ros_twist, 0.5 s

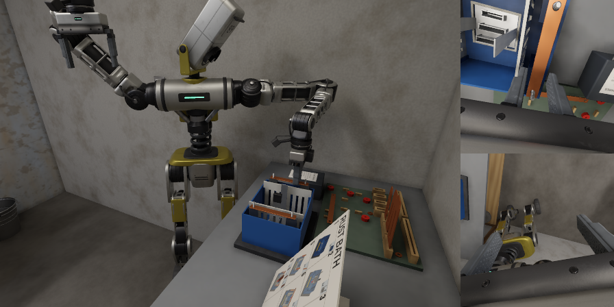R 313 -255 564, 0 0 -100, 0 -100 0, 110. L 300 360 163, 0 0 -100, -88 48 -1, 29. Base. Camera 1070 90 601, -92 4 -39, 5 100 -2

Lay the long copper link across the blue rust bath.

right_twist: {linear: {x: 0.000, y: 0.000, z: 0.000}, angular: {x: 0.00, y: 0.00, z: 0.00}}
right_gripper: {position: 0.110}
left_twist: {linear: {x: -0.008, y: 0.071, z: 0.072}, angular: {x: 0.03, y: -0.02, z: -0.72}}
left_gripper: {position: 0.029}
cmd_vel: {linear: {x: 0.000, y: 0.000}, angular: {z: 0.000}}
